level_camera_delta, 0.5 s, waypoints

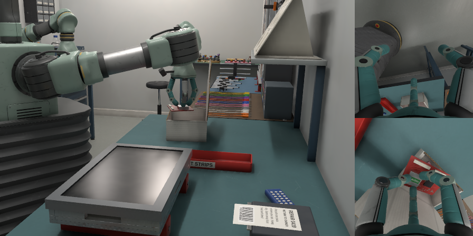R 22 263 1292, -1 100 -1, -12 1 99, 26, tips 0 -15 144, 21 9 145, -23 11 145. L -473 213 1621, 0 100 0, -8 0 100, 112, tips 0 64 147, 55 -32 146, -55 -31 147. Base. Camera 404, 0 24 97, 100 -1 0

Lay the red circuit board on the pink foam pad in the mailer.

R523550585500532499485t500502499i491497497m509497497 L499500501500500500501t500500500i500500500m500500500 B500500500
